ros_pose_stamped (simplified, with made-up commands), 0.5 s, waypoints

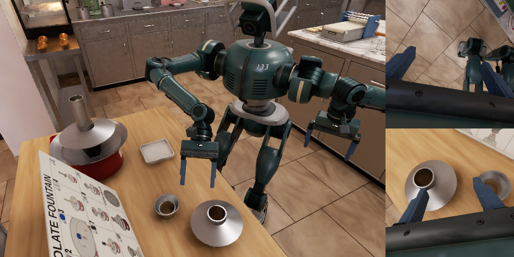R 603 76 127, 68 34 -65, 44 -90 0, 76. L 279 359 151, 0 0 -100, 0 -100 0, 110. Base. Camera 1003 349 668, -66 -47 -58, -56 83 -2
right_pose: {position: {x: 0.6025, y: 0.0761, z: 0.1266}, orientation: {x: -0.884, y: -0.206, z: -0.408, w: 0.097}}
right_gripper: {position: 0.0763}
left_pose: {position: {x: 0.2790, y: 0.3588, z: 0.1507}, orientation: {x: 1.000, y: 0.000, z: 0.002, w: 0.001}}
left_gripper: {position: 0.1100}
base: {forward: 0.0000, left: 0.0000, turn_left: 0.000}

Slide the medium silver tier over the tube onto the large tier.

right_pose: {position: {x: 0.6025, y: 0.1414, z: 0.1106}, orientation: {x: -0.869, y: -0.257, z: -0.404, w: 0.122}}
left_pose: {position: {x: 0.2790, y: 0.3587, z: 0.1510}, orientation: {x: 1.000, y: 0.001, z: 0.000, w: 0.000}}
base: {forward: -0.0001, left: 0.0000, turn_left: 0.000}
